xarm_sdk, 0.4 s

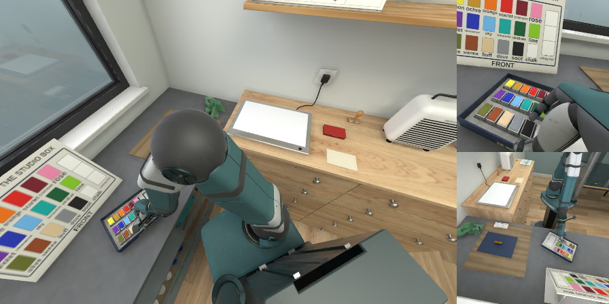R 266 420 44, -25 43 -87, 91 41 -6, 24, tips 16 19 125, 15 72 125, 6 44 67. Base. Camera 8 145 710, 54 -22 -81, -37 -93 0
arm.set_servo_cartesian([266.0, 420.0, 43.5, -175.7, -29.7, 112.0])
arm.set_gripper_position(211)
arm.move_thumb(15.8, 19.1, 125.1)
arm.move_index(14.9, 72.2, 125.5)
arm.move_middle(6.1, 43.7, 67.0)
base.move(0.0, 0.0, 0.0)

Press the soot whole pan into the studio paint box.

arm.set_servo_cartesian([255.3, 415.6, 37.3, -170.2, -25.4, 110.9])
arm.set_gripper_position(182)
arm.move_thumb(15.2, 21.5, 125.0)
arm.move_index(14.9, 71.2, 125.5)
arm.move_middle(6.1, 43.6, 72.7)
